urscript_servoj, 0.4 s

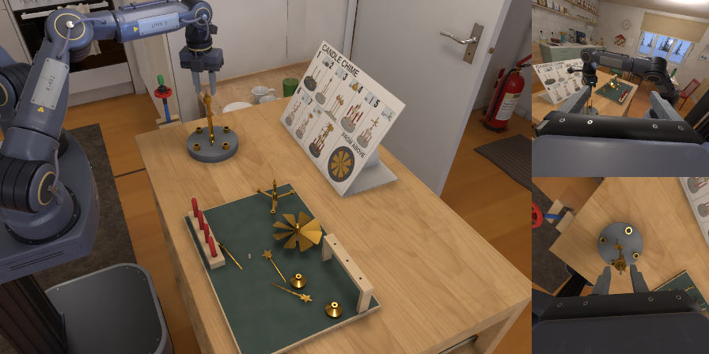R joints -58 75 -69 53 43 87 138, 544 47 212, 1 0 -100, 80 -60 1, 34. L joints -41 -33 -68 101 37 93 92, 286 294 459, 36 -93 -9, -92 -37 13, 110. Torso joints 577. Base. Camera 260 -1010 827, 30 68 -66, 91 -42 -1
servoj([-1.0059, 1.3004, -1.2018, 0.9268, 0.7544, 1.5099, 2.4073]) # right
rq_move(176) # right
servoj([-0.7152, -0.5734, -1.1852, 1.7576, 0.6521, 1.6211, 1.6037]) # left
rq_move(0) # left
set_torso([0.577])
set_base([0.000, 0.000, 0.0000])

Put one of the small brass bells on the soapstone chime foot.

servoj([-1.0299, 1.1839, -1.2864, 1.1554, 0.7436, 1.4275, 2.2999]) # right
servoj([-0.7184, -0.5713, -1.1846, 1.7580, 0.6521, 1.6208, 1.6032]) # left
set_base([0.000, 0.000, -0.0001])
